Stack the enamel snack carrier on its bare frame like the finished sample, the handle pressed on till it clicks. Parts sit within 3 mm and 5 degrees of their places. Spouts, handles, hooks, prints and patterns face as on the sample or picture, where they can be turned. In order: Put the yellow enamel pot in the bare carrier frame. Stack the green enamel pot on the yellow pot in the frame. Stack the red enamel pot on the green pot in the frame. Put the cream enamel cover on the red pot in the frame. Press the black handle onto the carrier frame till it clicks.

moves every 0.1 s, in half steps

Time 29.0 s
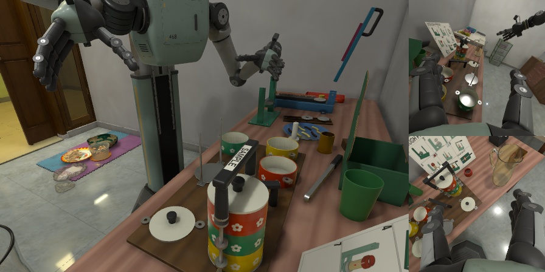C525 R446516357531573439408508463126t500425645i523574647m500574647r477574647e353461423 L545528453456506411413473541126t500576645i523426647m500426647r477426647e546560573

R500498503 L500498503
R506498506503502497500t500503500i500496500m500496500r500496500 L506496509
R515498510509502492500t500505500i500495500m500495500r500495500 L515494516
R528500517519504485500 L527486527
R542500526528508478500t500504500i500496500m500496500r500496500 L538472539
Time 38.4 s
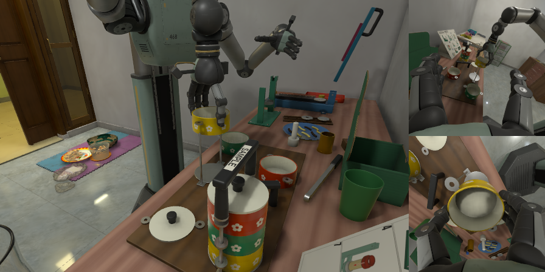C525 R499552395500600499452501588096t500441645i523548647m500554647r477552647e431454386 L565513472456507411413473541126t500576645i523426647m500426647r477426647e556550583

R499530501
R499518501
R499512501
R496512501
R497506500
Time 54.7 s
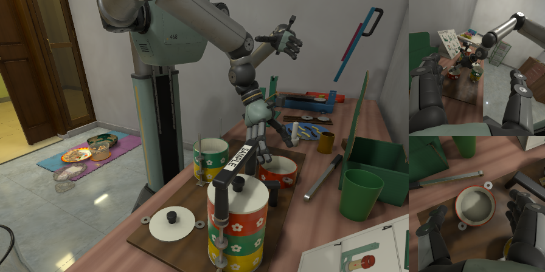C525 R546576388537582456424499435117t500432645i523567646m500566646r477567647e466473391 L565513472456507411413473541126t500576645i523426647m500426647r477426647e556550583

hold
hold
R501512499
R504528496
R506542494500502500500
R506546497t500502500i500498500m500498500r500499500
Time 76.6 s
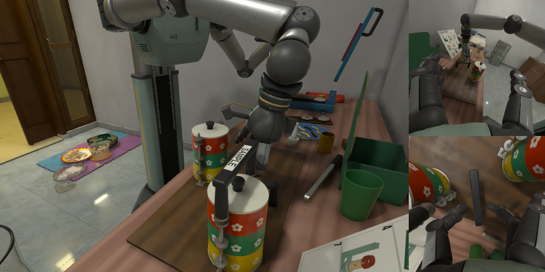C525 R523570359478597505503496600038t500472645i523600631m500527646r477602629e483480402 L565513472456507411413473541126t500576645i523426647m500426647r477426647e556550583

hold
hold
R494512503
R493524504
R493536504501498499500
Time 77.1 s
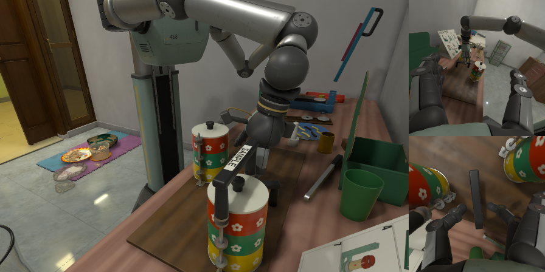C525 R522574359478597505503495600038t500472645i523600631m500527646r477602629e482482402 L565513472456507411413473541126t500576645i523426647m500426647r477426647e556550583

R494540503t500502500i500502498m500499500
R496536504t500505500m500495500
R496526504t500508500m500492500
R496514504t500511500m500490500
R496502501m500492500
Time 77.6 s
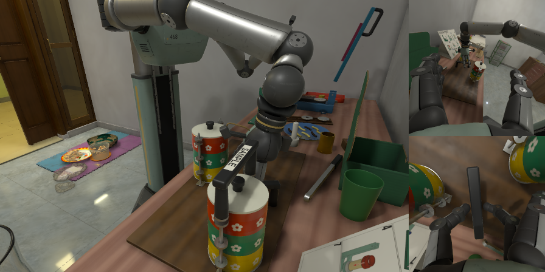C525 R522581359479598506502495600021t500480645i523599632m500518646r477602629e483487402 L565513472456507411413473541126t500576645i523426647m500426647r477426647e556550583

Rt500507498i500502498m500490497r500498502
Rt500515494i500499500m500477490r500495504
Rt500524488i500497503m500465480r500494505
Rt500525487i500495504m500464478r500494505
Rt500525487i500495503m500464478r500494505
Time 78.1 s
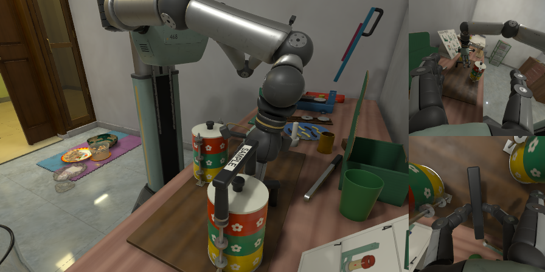C525 R522581359479598506502495600015t500483644i523594636m500515646r477596634e483487402 L565513472456507411413473541126t500576645i523426647m500426647r477426647e556550583

Ri500495504r500493505
Ri500495503r500493505
Ri500494504r500493504
R496496501r500493504
R496480501i500495503r500493504
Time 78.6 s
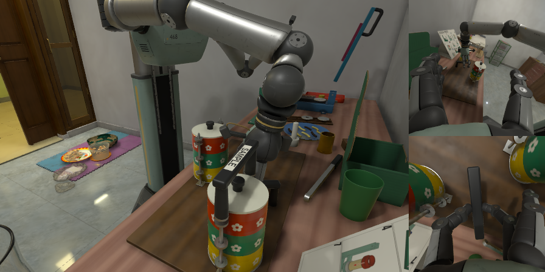C525 R522581359479598506502495600014t500483644i523586642m500515646r477586641e483487402 L565513472456507411413473541126t500576645i523426647m500426647r477426647e556550583

R496458501i500497501r500493504
R497430503
R497412503500496500500i500498501r500496502e494434500
R496416507500484500500i500496502e489424500
R493428513501470499500e482430498
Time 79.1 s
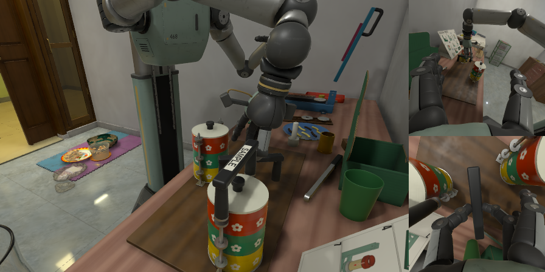C525 R522562360478598503494495600014t500483644i523581644m500515646r477579645e480472400 L565513472456507411413473541126t500576645i523426647m500426647r477426647e556550583

R489438517501464499500
R486444522500462500500
R483448528500460500500i500498501m500463478r500499500
R481452535501460499500
R478456538501462499500
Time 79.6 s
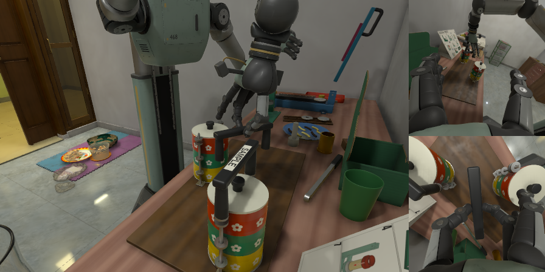C525 R518548367479598496459495591014t500483644i523579645m500515646r477578645e469454398 L565513472456507411413473541126t500576645i523426647m500426647r477426647e556550583

R477462539500462500500
R476466544500462500500
R474470545501462501500
R474472548501462501500
R473476549500462500500e465462507
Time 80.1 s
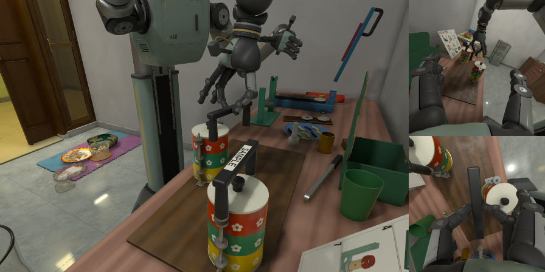C525 R512540379481597488429495570014t500483644i523578645m500515646r477578645e458443398 L565513472456507411413473541126t500576645i523426647m500426647r477426647e556550583

R471480551501462499500e465464507
R470484549501464499500
R476490541500474500500
R480496531500484500500
R490498518
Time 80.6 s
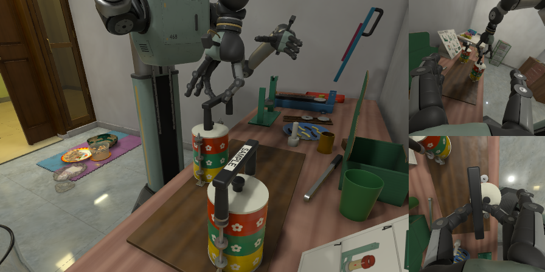C525 R506537389485597484414495550014t500483644i523578645m500515646r477578645e449436399 L565513472456507411413473541126t500576645i523426647m500426647r477426647e556550583

R496498507501498501500
hold
hold
hold
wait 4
R499500499
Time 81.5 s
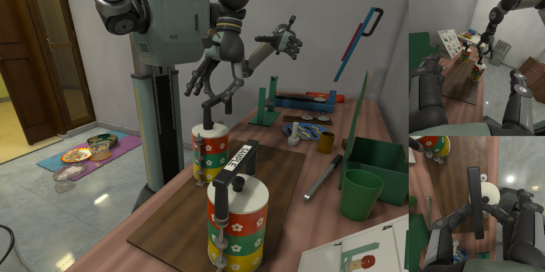C525 R506537390484597484414494550014t500483644i523578645m500515646r477578645e450435399 L565513472456507411413473541126t500576645i523426647m500426647r477426647e556550583

hold
R499498499
hold
hold
R484500513
R473504524
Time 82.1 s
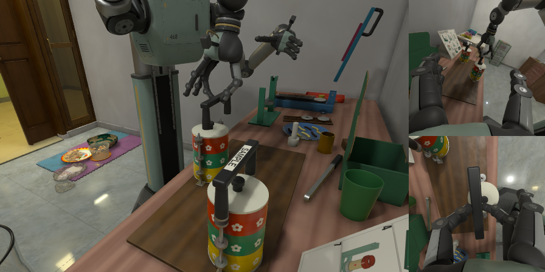C525 R504538391484597484414494550014t500483644i523578645m500515646r477578645e449435399 L565513472456507411413473541126t500576645i523426647m500426647r477426647e556550583

R470512524
R476518518503500500500
R486518511
R494516503
R497516500
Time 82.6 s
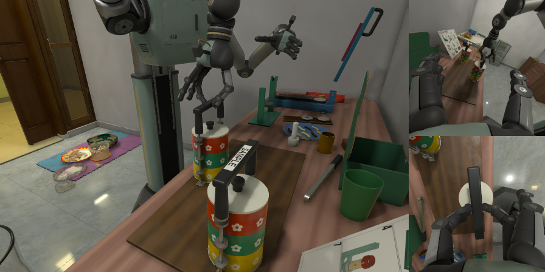C525 R500542394484598485414493550014t500483644i523578645m500515646r477578645e446437397 L565513472456507411413473541126t500576645i523426647m500426647r477426647e556550583

R499514501
hold
R497500500
hold
hold
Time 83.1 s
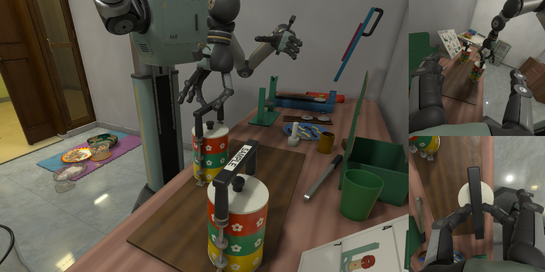C525 R500544394484598485414493550014t500483644i523578645m500515646r477578645e447438396 L565513472456507411413473541126t500576645i523426647m500426647r477426647e556550583

R499506501
R499514501
R497516500
R497514500
R496520501
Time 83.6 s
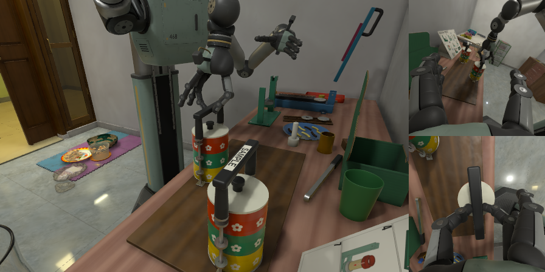C525 R500546394484598485414494550014t500484643i523578645m500516645r477578645e448440396 L565513472456507411413473541126t500576645i523426647m500426647r477426647e556550583

R496526501500500500500
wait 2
R496522501
hold
R496520501
R496514501
R496506501
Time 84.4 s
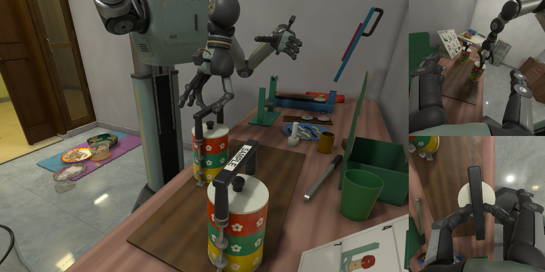C525 R500546394484598485414494550014t500485643i523578645m500516645r477578645e448440396 L565513472456507411413473541126t500576645i523426647m500426647r477426647e556550583

R496498501
R496492501e500490506
R497492503
hold
hold
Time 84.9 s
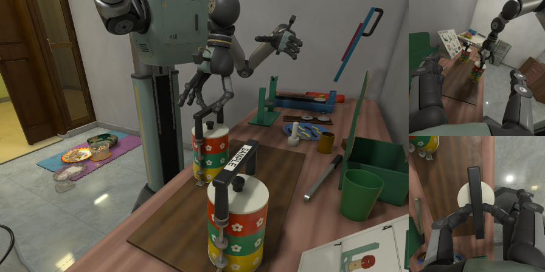C525 R500546394484598485414493550014t500484643i523578645m500516645r477578645e448439396 L565513472456507411413473541126t500576645i523426647m500426647r477426647e556550583

R497496500t500513495m500480492
R497498500t500501500m500499500
Rt500499500m500501500
hold
Rt500500499m500500499
Rt500500499m500500499
Rt500496500i500502499m500504500r500502499
R499486501t500493500i500513493m500506500r500512494
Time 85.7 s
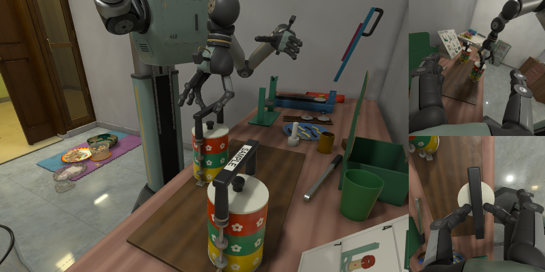C525 R500545394484598485414494550023t500480644i523579645m500520646r477579644e447439396 L565513472456507411413473541126t500576645i523426647m500426647r477426647e556550583

R499470501t500493501i500514492m500505501r500514492
R493448507t500496501i500514492r500514492
R483430514i500511492r500513491
R467426529i500510492r500510492
R454432545i500507494
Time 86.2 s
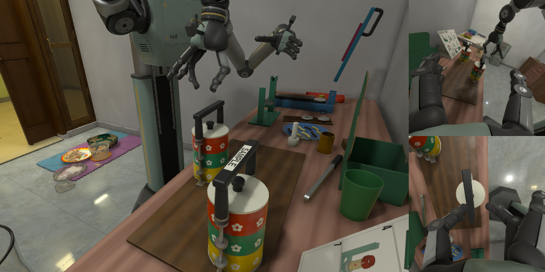C525 R496530399484598485414494550032t500475645i523599632m500524647r477599632e440432399 L565513472456507411413473541126t500576645i523426647m500426647r477426647e556550583

R446446550i500505496r500504496e449462522
R444460552r500504496e453458532
R456476543r500504496e464468527
R469490531e479484513
R483498514
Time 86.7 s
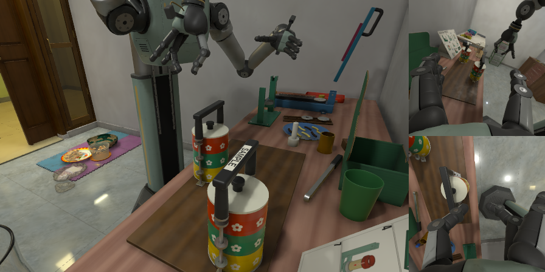C525 R484522410484598484414494550032t500475645i523603629m500524647r477598633e429423406 L565513472456507411413473541126t500576645i523426647m500426647r477426647e556550583

hold
Rr500506494
hold
R497498503r500504496
Rr500504496
hold
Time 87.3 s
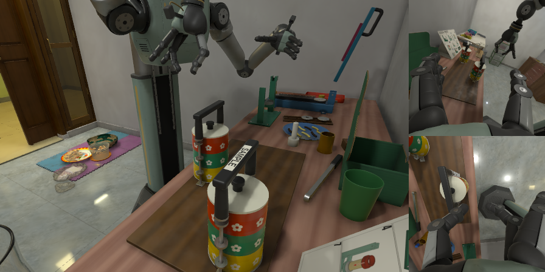C525 R484522410484598485414494550032t500475645i523603629m500524647r477598633e428423406 L565513472456507411413473541126t500576645i523426647m500426647r477426647e556550583

Rr500504496
hold
hold
hold
Rr500504496
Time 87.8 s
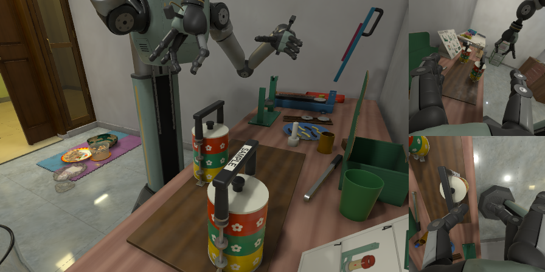C525 R484522410484598485414494550032t500475645i523603629m500524647r477598633e428423406 L565513472456507411413473541126t500576645i523426647m500426647r477426647e556550583

hold
